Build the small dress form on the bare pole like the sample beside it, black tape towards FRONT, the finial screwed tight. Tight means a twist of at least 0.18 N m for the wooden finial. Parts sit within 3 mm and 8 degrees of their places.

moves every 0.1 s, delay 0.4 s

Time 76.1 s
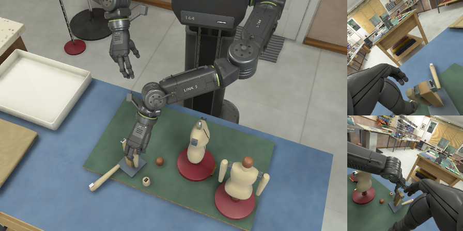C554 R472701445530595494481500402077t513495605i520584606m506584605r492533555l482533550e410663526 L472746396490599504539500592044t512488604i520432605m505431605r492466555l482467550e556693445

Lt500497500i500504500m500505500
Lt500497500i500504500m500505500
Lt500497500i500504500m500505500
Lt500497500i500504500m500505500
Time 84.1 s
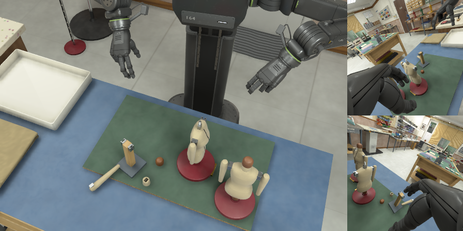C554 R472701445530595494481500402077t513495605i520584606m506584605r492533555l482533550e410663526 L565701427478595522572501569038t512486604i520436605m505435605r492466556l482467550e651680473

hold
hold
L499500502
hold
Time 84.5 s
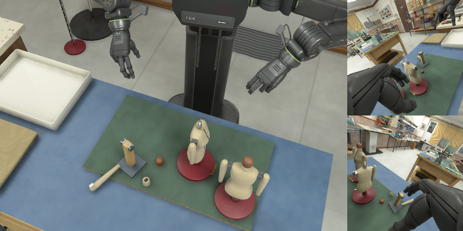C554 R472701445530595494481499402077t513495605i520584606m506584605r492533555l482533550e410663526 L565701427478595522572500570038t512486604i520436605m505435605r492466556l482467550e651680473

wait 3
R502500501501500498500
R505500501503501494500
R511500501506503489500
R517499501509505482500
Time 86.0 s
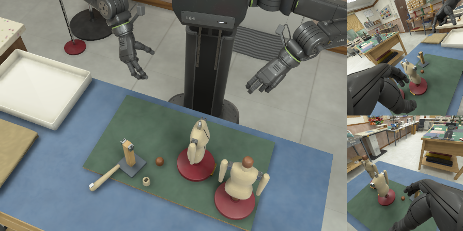C554 R486698444572569506475535410077t513495605i520584606m506584605r492533555l482533550e411663520 L565701427478595522572500570038t512486604i520436605m505435605r492466556l482467550e651680473

R493461440541539435500e506504477
R477468431544542434500e507504476
R462481426546544433500e507506476
R449496425547546433500e508508475
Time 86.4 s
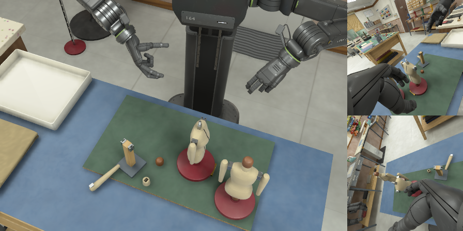C554 R496684434599508492489578438077t513495605i520584606m506584605r492533555l482533550e413662514 L565701427478595522572500570038t512486604i520436605m505435605r492466556l482467550e651679473

R440515430547547434500e508509476
R435532439548548436500e508510477 L500499501
R434549451548547439500e508510479
R439560465546546442500e509511478
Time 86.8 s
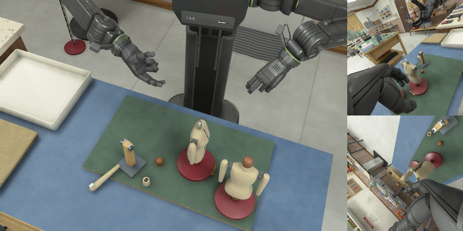C554 R487672407564457437540589480077t513495605i520584606m506584605r492533555l482533550e415664506 L565701427478595522572500570038t512486604i520436605m505435605r492466556l482467550e651679474

R448566479544544446500e509511480
R459568492542542450500e509511481
R471566502539538455500
R482561510536534460500
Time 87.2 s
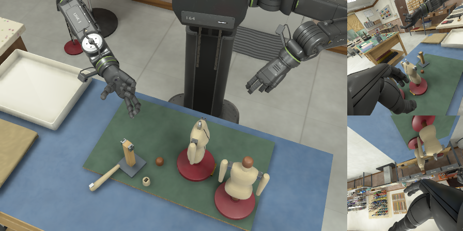C554 R466682387498478402583554486077t513495605i520584606m506584605r492533555l482533550e417666500 L565701427478595522572500570038t512486604i520436605m505435605r492466556l482467550e651679474

R491552514531530466500
R497543516527525471500
R501533515522520477500
R502524513517515483500
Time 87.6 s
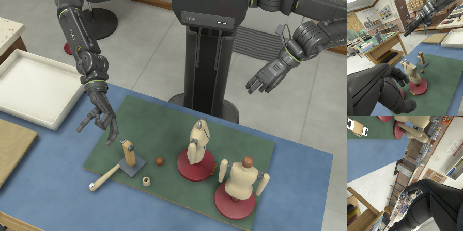C554 R448707382456542421590512457077t513495605i520584606m506584605r492533555l482533550e420670494 L565701427478595522572500570038t512486604i520436605m505435605r492466556l482467550e651679474

R502515509511510489500
R502508506506505494500
R501503503
hold
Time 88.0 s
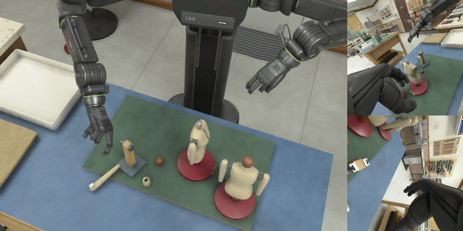C554 R446725387460581456573500432077t513495605i520584606m506584605r492533555l482533550e422673490 L565701427478595522572500570038t512486604i520436605m505435605r492466556l482467550e651679474

hold
R500501501500500500500m500499500
R500509501t500506500i500494500m500494500
R500521501t500512500i500489500m500488500
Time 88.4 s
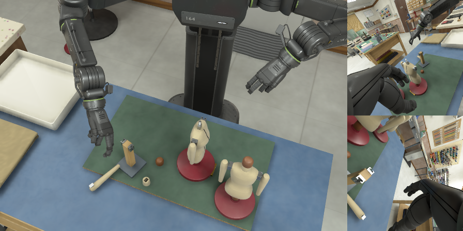C554 R447729390465588468567500426077t513495605i520584606m506584605r492533555l482533550e423674489 L565701427478595522572500570038t512486604i520436605m505435605r492466556l482467550e651679474

R499538501t500511500i500489500m500488500e504514492
R499551500t500501500i500501500m500499500e506519490
R499561501t500508500i499497500m500496500r500500499l500500499
R499565501t500503500i500497500m500498500r500501500l500499500
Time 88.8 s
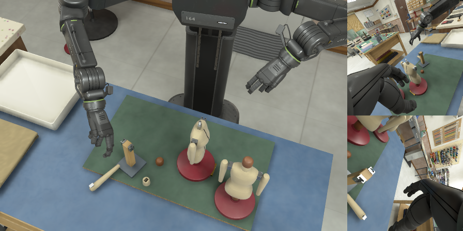C554 R447732390465588469567500426064t513501605i520578606m506578605r492533555l482533550e423676489 L565701427478595522572500570038t512486604i520436605m505435605r492466556l482467550e651679474

R499564500i500498500
R498560499r500500501l500500501
R496548498t500508499i500497499m500495499r500500499l500501499e515526486
R495534497t500500499i500500499m500499500r500499500l500501500
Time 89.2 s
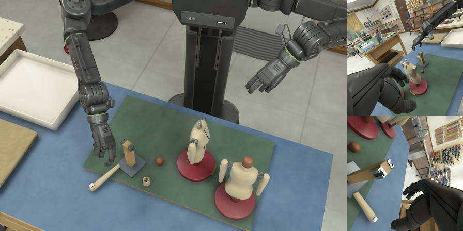C554 R447749389465588469567500426052t513508605i520574606m506572605r492533555l482533549e424681486 L565701427478595522572500570038t512486604i520436605m505435605r492466556l482467550e651679474

R496518498t500502500i500499500m500499500r500500501
Rt500496500m500502500r500500501l500500501
Ri500499500
hold
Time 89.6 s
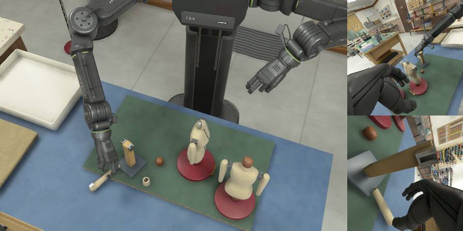C554 R445770388465588469567500426044t513512604i520570605m506568605r492534555l482533549e429693481 L565701427478595522572500570038t512486604i520436605m505435605r492466556l482467550e651679474

hold
hold
R498502500501501496500t500503500i500497500m500497500
R495506498502501492500t500506500i500495500m500495500
R491512496502501488500i500495500
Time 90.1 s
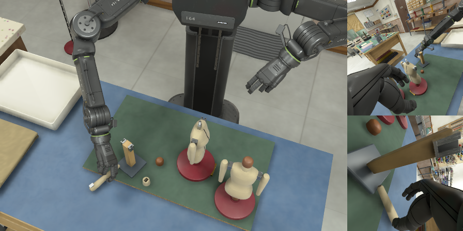C554 R445772388465588469567500426049t513509604i520570605m506570605r492534556l482533550e430694480 L565701427478595522572500570038t512486604i520436605m505435605r492466556l482467550e651679474

R489517495502501485500t500505500i500495500m500495500
R489519495501500487500t500504500i500495500m500496500
R492518497501500491500t500504500i500495500m500496500
R495512499t500503500i500495500m500496500
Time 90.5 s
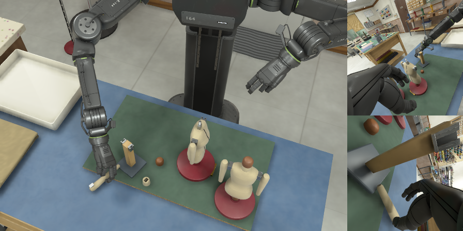C554 R444774387470591470566498425041t513512604i520567605m506567605r492534556l482533550e431696480 L565701427478595522572500570038t512486604i520436605m505435605r492466556l482467550e651679474

Rt500503500i500495500m500496500
Rt500504500i500495500m500496500
Ri500495500m500496500
Rt500504500i500495500m500496500
